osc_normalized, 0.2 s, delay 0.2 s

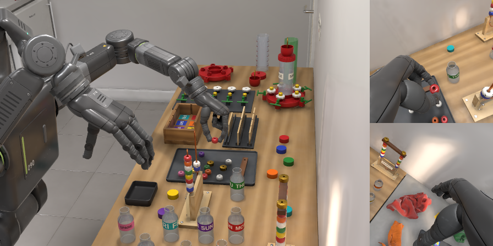R 436 -302 432, 0 0 -100, 100 0 0, 96, tips 15 -12 123, 21 106 124, 4 106 125, -13 107 122, -28 104 102. L 526 264 162, -1 -34 -94, -100 1 1, 7, tips 16 -33 124, 15 -63 125, 7 -45 63, -10 -42 56, -22 -41 51. Base. Camera 745 -1080 914, -20 87 -46, 98 20 -5

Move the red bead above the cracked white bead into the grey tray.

[0.000, 0.000, 0.000, 0.000, 0.000, 0.000, -1.00, 0.000, 0.000, 0.000, 0.000, 0.000, 0.000, 0.000, 0.000, 0.000, 0.000, 0.000, 0.000, 0.000, 0.000, 0.000, 0.034, 0.089, -0.238, 0.000, 0.000, 0.000, 1.00, 0.000, 0.000, 0.000, 0.000, 0.000, 0.000, 0.000, 0.000, 0.000, 0.000, 0.000, 0.000, 0.000, 0.000, 0.000, 0.000, 0.000, 0.000]
